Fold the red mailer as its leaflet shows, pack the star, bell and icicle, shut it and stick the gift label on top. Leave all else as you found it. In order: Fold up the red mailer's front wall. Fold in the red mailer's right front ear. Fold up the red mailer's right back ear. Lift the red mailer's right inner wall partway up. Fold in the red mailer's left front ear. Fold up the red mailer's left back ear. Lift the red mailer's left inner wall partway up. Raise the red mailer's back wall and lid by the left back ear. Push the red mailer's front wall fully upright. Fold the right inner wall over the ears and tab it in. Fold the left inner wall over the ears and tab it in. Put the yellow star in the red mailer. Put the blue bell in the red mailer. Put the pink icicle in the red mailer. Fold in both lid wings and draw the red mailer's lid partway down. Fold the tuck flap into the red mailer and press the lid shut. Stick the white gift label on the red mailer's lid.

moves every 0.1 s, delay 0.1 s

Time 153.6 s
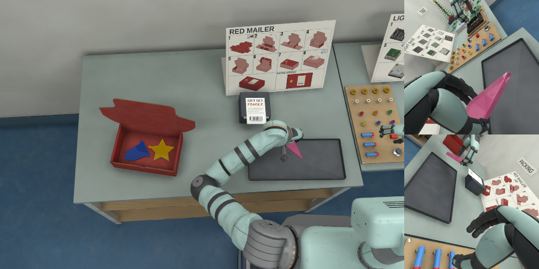C569 R670809362492600504411491545040t513513604i518565605m503566605e715715305 L578814360501600500413501450034t513485605i518439605m503438605e501788309

L445499502499482500500e469493471
L445499502500482500500e471491471
L445499502500482501500e474490472
L445500502500482501500
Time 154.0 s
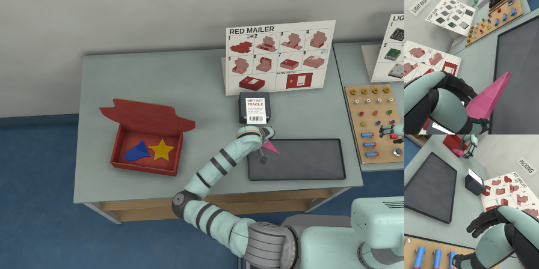C569 R670809362492600504411491545040t513513604i518565605m503566605e715715306 L551814361501600500433500426034t513485605i518439605m503438605e484784292

L446499502500482501500
L446499501500481501500
L446499499500481500500e484489473
L446499494500482500500e486490471
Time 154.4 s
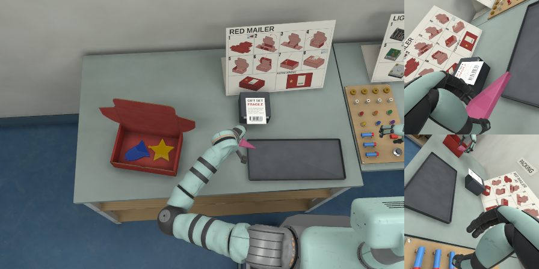C569 R670809362492600504411491545040t513513604i518565605m503566605e715715306 L529814362501600500453500412034t513485605i518439605m503438605e477779283

L447499489500482501500t500486497e487488469
L448499484500481501500e489487468
L450499480500481501500e491487465
L451499478500481501500e494489466
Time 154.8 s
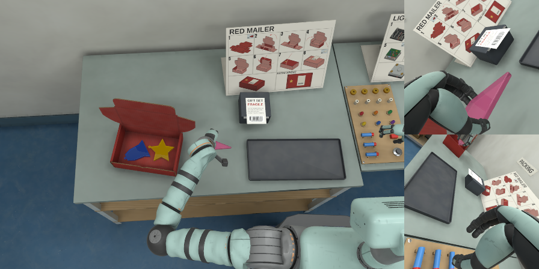C569 R670809362492600504411491545040t513513604i518565605m503566605e715715306 L503814355501600500484500401033t512485604i518439605m503438605e470772264

L450499478500481501500e496491468
L449500483499481501500e498494475
L448499492499480500500
L447499503500480500500
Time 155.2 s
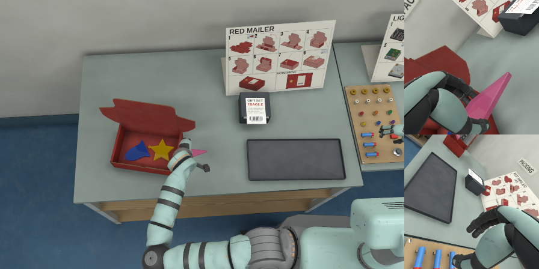C569 R670809362492600504411491545040t513513604i518565605m503566605e715715306 L483814349501600500509500400033t512485604i518439605m503438605e469769254

L448500512500480501500
L452500518500481501500
L458499520500484501500
L470499515500488501500
